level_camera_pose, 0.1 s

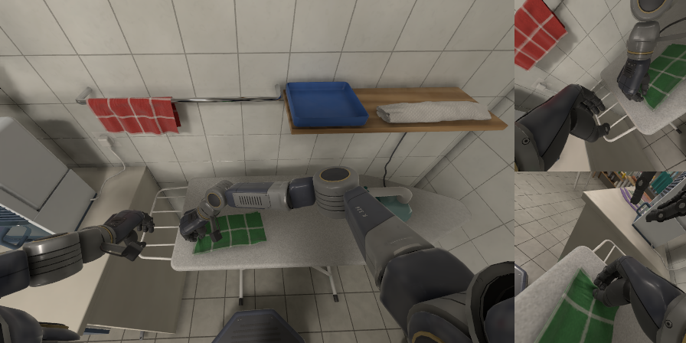R -203 688 281, 3 100 1, -98 3 -19, 4, tips 15 38 125, 21 59 126, 4 54 126, -12 52 121, -28 57 109. L -309 553 227, 0 100 3, -7 3 -100, 26, tips 15 -26 124, 21 -67 125, 4 -68 125, -12 -68 121, -28 -70 109. Base. Camera 1583, 0 77 64, 100 0 0
R449672320503600501402503481004t500500500i500500500m500500500r500500500l500500500 L423638307500600503493503400026t500500500i500500500m500500500r500500500l500500500 B500500500

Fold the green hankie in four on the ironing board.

R451673321504600501402504481000t500505500i500492499m500494499r500496500l500495500 Lt501501500i500500501r500501501l501501500
